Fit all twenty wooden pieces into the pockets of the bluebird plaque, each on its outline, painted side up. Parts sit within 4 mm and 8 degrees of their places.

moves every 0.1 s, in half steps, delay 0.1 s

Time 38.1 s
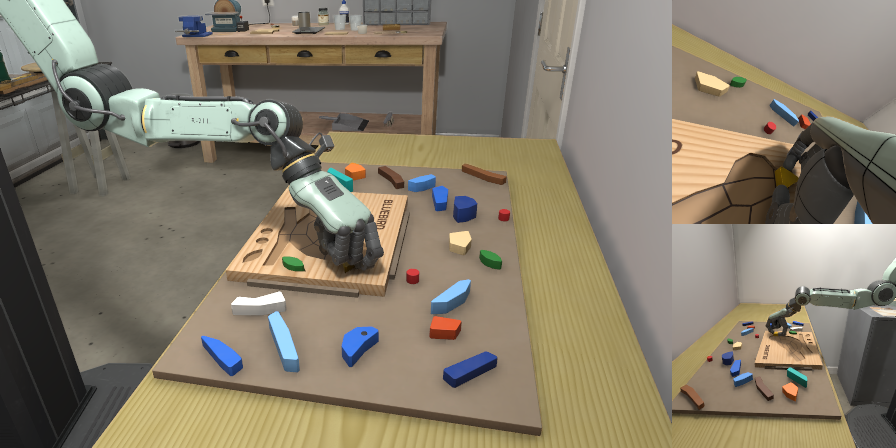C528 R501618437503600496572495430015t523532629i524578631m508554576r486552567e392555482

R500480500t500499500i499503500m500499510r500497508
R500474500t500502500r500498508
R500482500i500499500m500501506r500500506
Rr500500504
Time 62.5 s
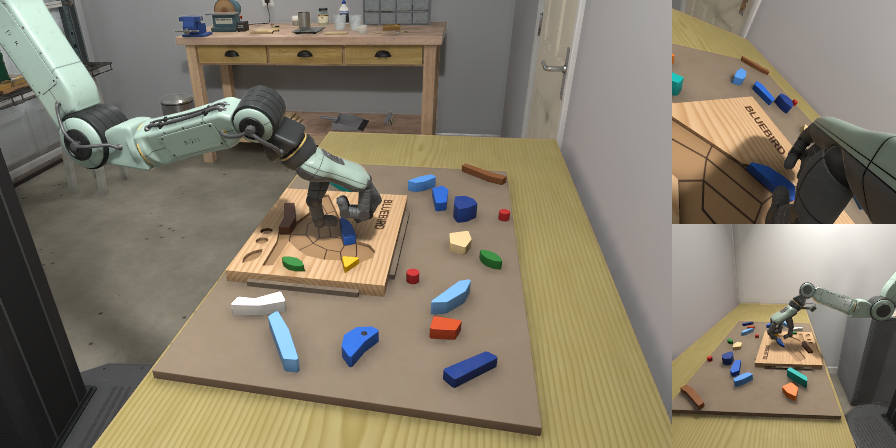C528 R500613461506600499598494519015t523532628i523580630m508553587r487548578e388572480

R470500459493468498500
R468500458493466498500
R467500456493466498500
R465500457493464498500
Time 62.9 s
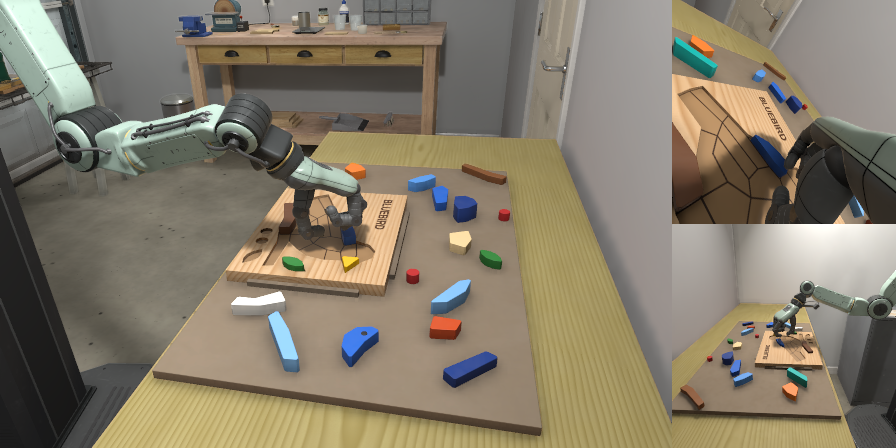C528 R493613452508600495590494543015t523532628i523580630m507553589r487548580e388572475

R465502457493464498500
R465502457493466498500
R465500457492466496500
R466498454494464496500
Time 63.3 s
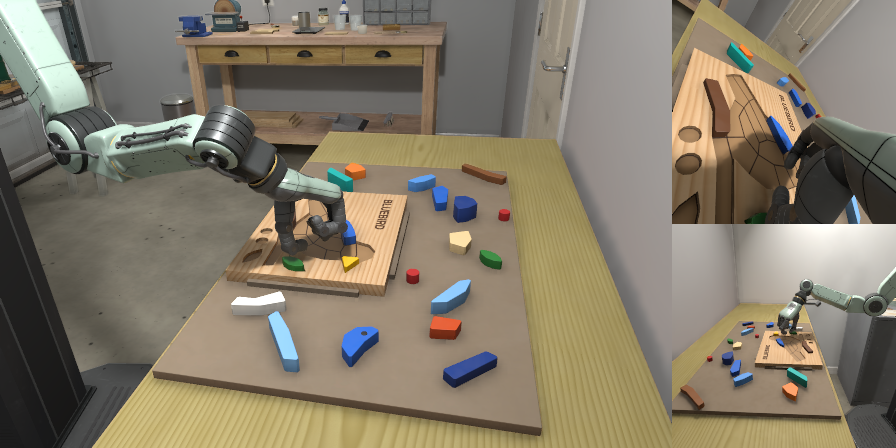C528 R486613442513599492575495566015t523532628i523580630m507553589r487548580e388570469

R464500455494464496500
R467500456494466496500
R465502457494466496500
R464500455496464495500
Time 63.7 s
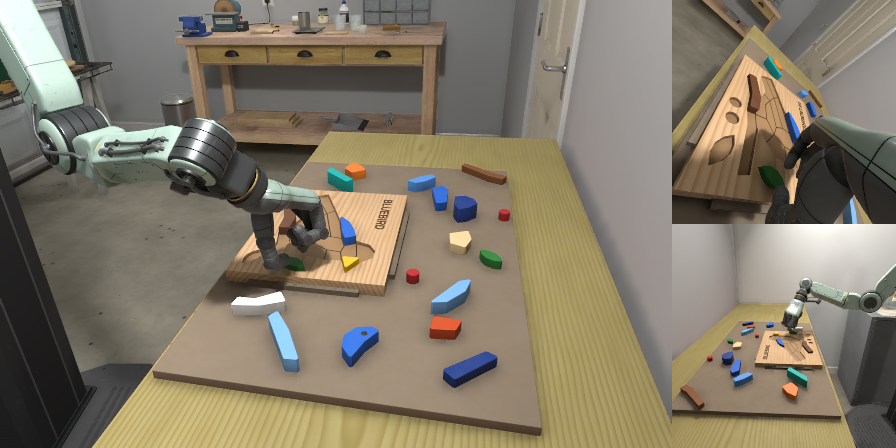C528 R478613432520598493554496584015t523532628i523580630m507553590r487548580e389567461

R464500455496464495500
R466500454496466495500
R468500458496468495500
R470500459498468494500
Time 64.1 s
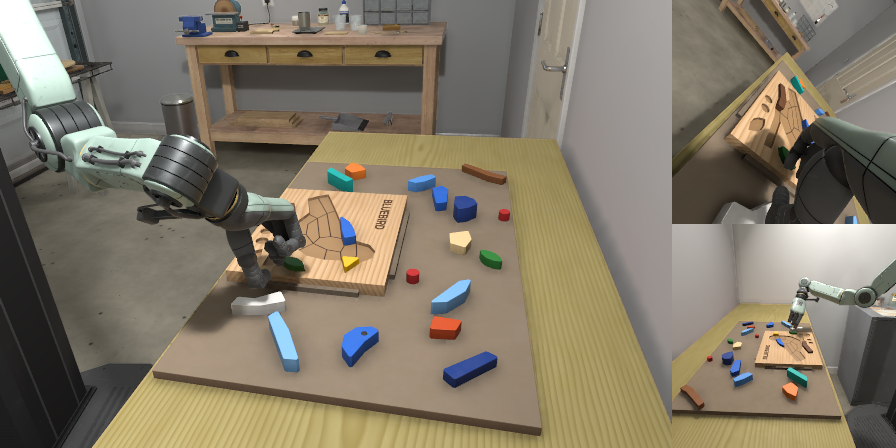C528 R471613422526596496529496596015t523532628i523580630m507553590r487548580e390562453

R474500466498474494500
R479500473499480496500
R486502483497486499500
R492504488498490501500
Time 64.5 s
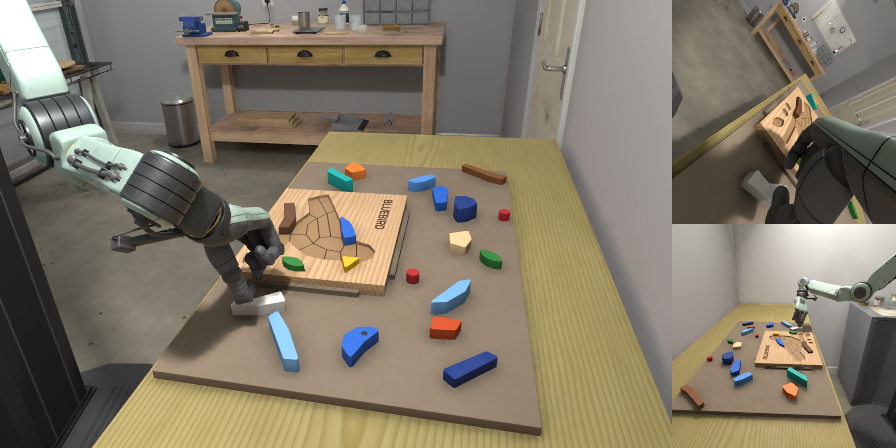C528 R466613416531595501510496599015t523532628i523580630m507553589r487548580e392558447

R496504493
R497502497500498500500
hold
hold
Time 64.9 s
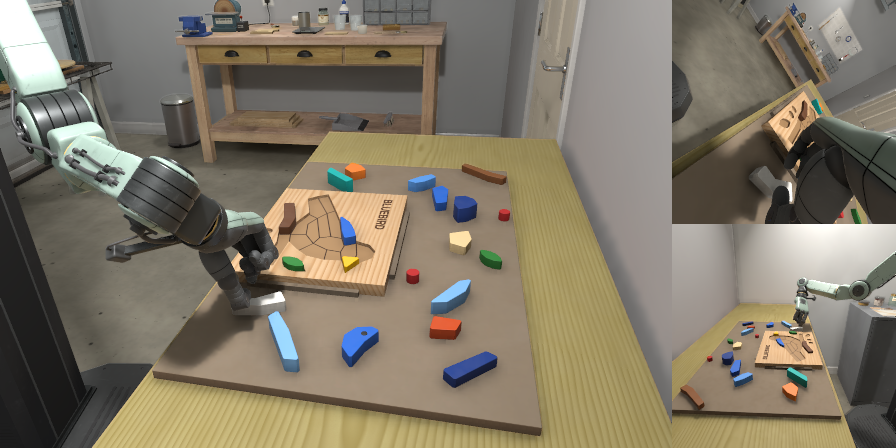C528 R465614414531595501507496600015t523532628i523580630m507553590r487548580e392557446

hold
R501508502t500501500
R500516500500502500500
R500522500
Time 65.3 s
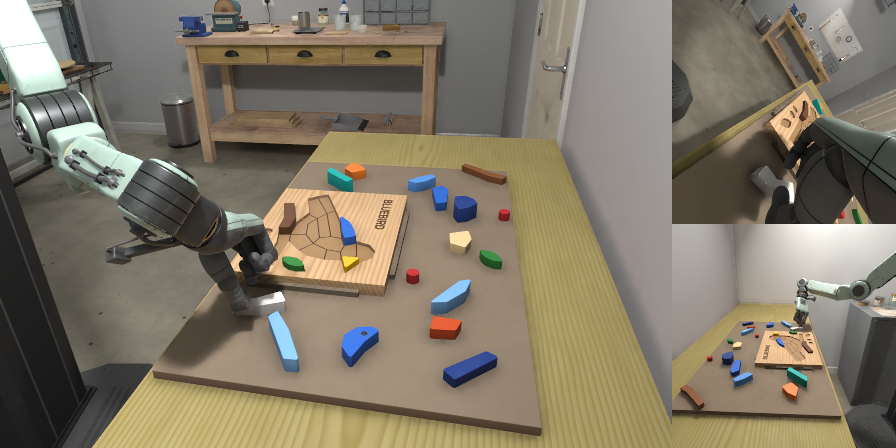C528 R465616414531595501507496600015t523533628i523580630m507553590r487548580e392557446

R500522500
R500516500
R500508500
R500504500
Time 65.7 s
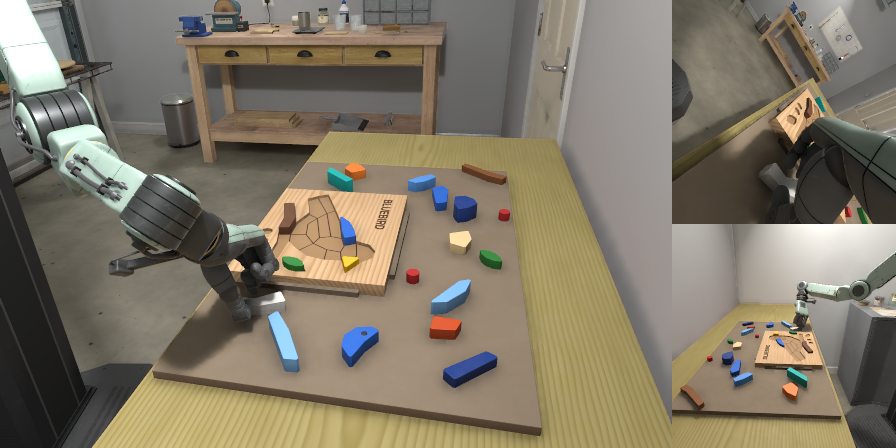C528 R465619414531595501508496600014t523533628i523580630m507553590r487548580e392557446

hold
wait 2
Rt500503500i500497500
Rt499504500i500495500
hold
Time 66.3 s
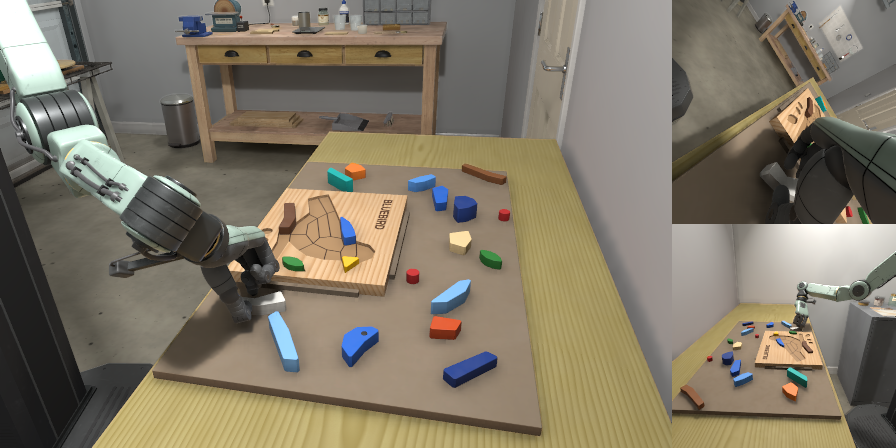C528 R465619414531595501508496600011t522535628i523578631m507553589r487548580e392557446

Rt500503500i501495500
Ri500495500
Ri500495500
Rt500502500i500495500
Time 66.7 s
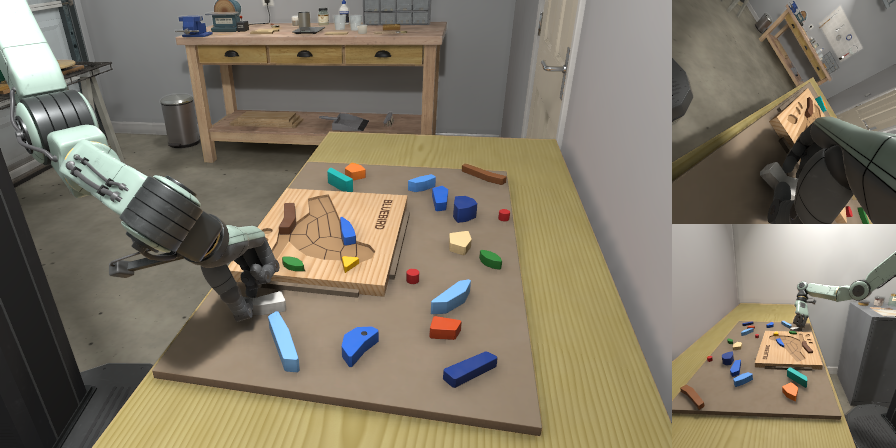C528 R465619414531595501508496600006t522538628i524573631m507553589r487548580e392557446

Rt500500501i500499500
Rt500500499i500498498m500500499r500500499
Rt500502498i500497497m501500496r500500497
Rr500500496
Rt500503499i500497500m500500496
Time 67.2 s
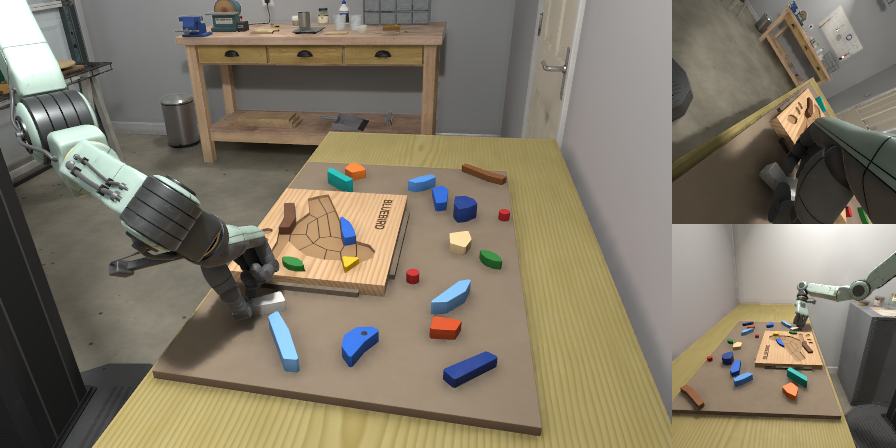C528 R464619414531595501508496600005t522538628i524571630m508553587r487548578e392557446

Rm500500496r500500496
Ri500498500m500500496
Rt501503499m500500496r500500497
Rm500500497r500501497
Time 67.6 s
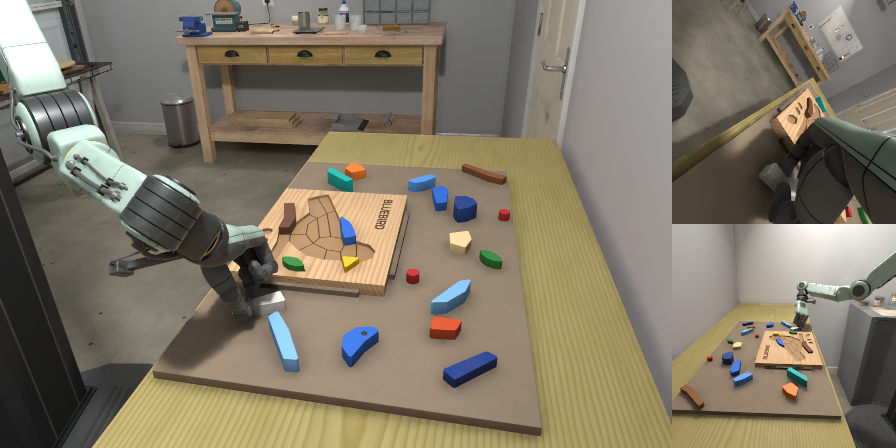C528 R464619414531595501508496600005t522538628i524570630m508553582r487548574e392557446

hold
Ri501497499
Rt501504499m500501498r500501498
Ri501496499m500501497
Rt501505498r500501498
